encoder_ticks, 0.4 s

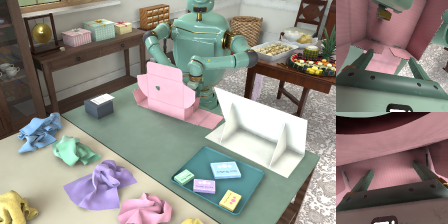R joints 112 -7 -123 65 119 -69 91, 601 39 797, 22 -1 -97, -4 -100 0, 110. L joints 105 38 -93 92 127 -107 0, 552 189 871, -4 -1 -100, -100 -2 4, 98. Torso joints 207. Base. Camera 1829 747 1625, -74 -42 -52, -50 87 1
3327,1973,646,2787,3404,1259,3087,110,3247,2477,987,3100,3496,829,2048,98,207,0,0,2048

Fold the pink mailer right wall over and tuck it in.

3309,1967,642,2768,3403,1261,3077,110,3227,2460,994,3055,3463,842,2015,72,205,0,0,2048
